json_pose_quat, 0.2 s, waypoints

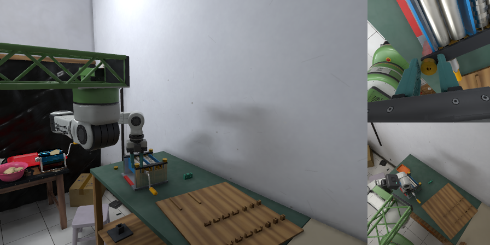R 589 153 133, 0 -1 -100, 87 -49 0, 31. Base. Camera -2 -701 569, 72 67 -21, 69 -73 4
{"arm": {"position": [0.589, 0.153, 0.133], "rotation": [0.003, 0.862, 0.507, -0.002], "gripper": 0.031}, "base": [0.000, 0.000, 0.000]}

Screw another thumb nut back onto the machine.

{"arm": {"position": [0.589, 0.153, 0.134], "rotation": [0.004, 0.723, 0.691, -0.001]}}
